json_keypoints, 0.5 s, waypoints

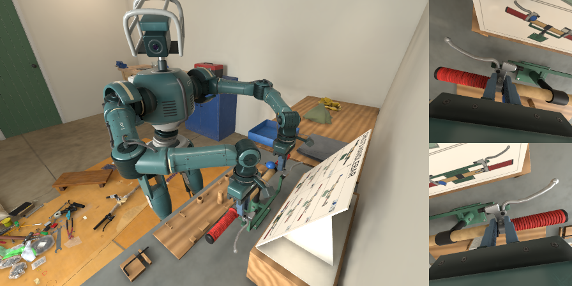R 558 -146 170, 2 1 -100, 0 -100 -1, 17. L 559 152 168, 3 2 -100, 0 -100 -2, 17. Base. Camera 769 -539 656, -56 67 -49, 77 64 0
{"right": {"points": [556.6, -148.2, 289.9, 558.4, -127.8, 170.2, 558.4, -165.0, 169.6]}, "left": {"points": [555.5, 149.6, 288.2, 559.0, 133.3, 167.9, 559.0, 170.6, 168.6]}, "base": [0.0, 0.0, 0.000]}

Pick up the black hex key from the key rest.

{"right": {"points": [523.4, -167.2, 327.0, 532.0, -142.6, 208.6, 527.7, -176.6, 206.3]}, "left": {"points": [551.2, 145.4, 336.2, 546.2, 119.6, 217.3, 550.7, 160.6, 215.4]}}
